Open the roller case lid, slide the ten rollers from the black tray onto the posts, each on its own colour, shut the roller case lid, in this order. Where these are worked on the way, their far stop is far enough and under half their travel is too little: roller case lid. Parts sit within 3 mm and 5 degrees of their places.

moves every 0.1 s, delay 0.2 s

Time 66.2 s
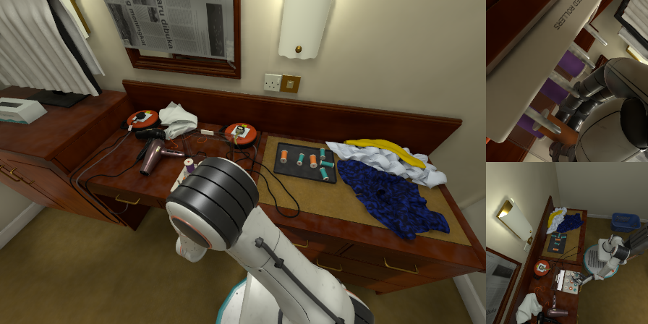C548 R462654374554500584416500554024t521543676i533588678m509588678r486561579l469560572e487554284 E513548

R501502499485500510500
R501503499485500510500
R501503500484500511500
R502503501484500511500
R502502501486500510500
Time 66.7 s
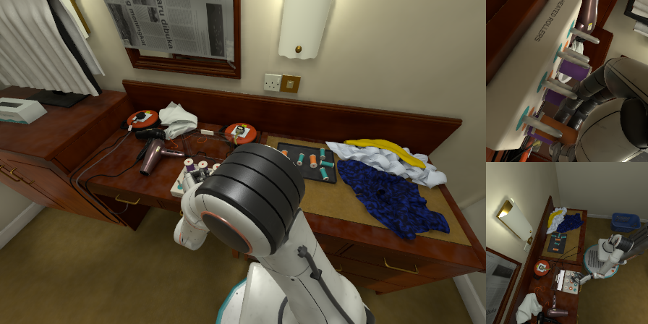C548 R462658374551532580416500554024t521543676i533588678m509588678r486561579l469560572e499544280 E513548

R501503500491500506500
R501503499
hold
hold
Rt502506499m500497499
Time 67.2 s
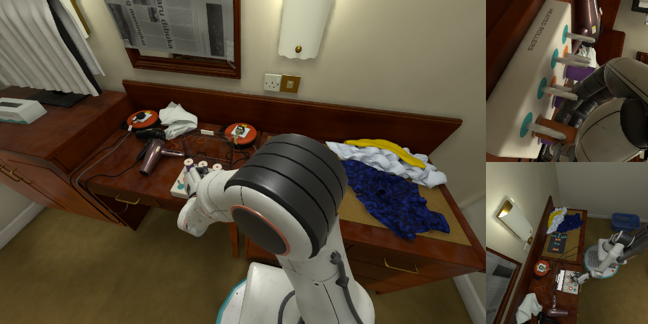C548 R462661374547550573416500554023t520543676i533588678m509587678r486561579l469560572e507539278 E513548

Rt501502500i500498500m500499500
Rt500499500i500501500m500501500
Rt500499500i500502500
Rt500498500i500502500m500502500
Rt500498500i500502500m500502500
Rt500496500i500503500m500504500
Rt500499500i500503500
Rt501499500i500504500m500504500r500498506l501498505
Rr500498505l500498504
